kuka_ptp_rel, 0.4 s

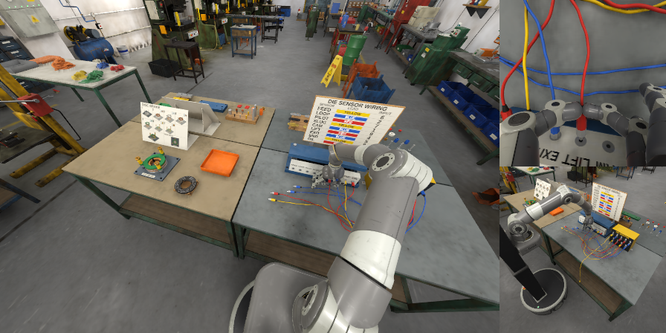R joints 22 64 27 73 -62 60 -84, 736 -119 50, 4 -18 -98, 1 98 -18, 0, tips 0 -13 158, 30 95 176, 0 9 160, -30 94 176. Torso joints 841. Base. Camera 16 179 889, 64 19 -74, 29 -96 0

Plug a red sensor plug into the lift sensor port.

PTP_REL {A1 0.36, A2 -0.03, A3 0.07, A4 0.61, A5 0.26, A6 -0.22, A7 0.08}
SET_thumb({thumb_x 0.0, thumb_y -3.9, thumb_z 2.9})
SET_middle({middle_x 0.0, middle_y 6.0, middle_z 3.6})
SET_ring({ring_x 0.0, ring_y -1.3, ring_z 0.5})
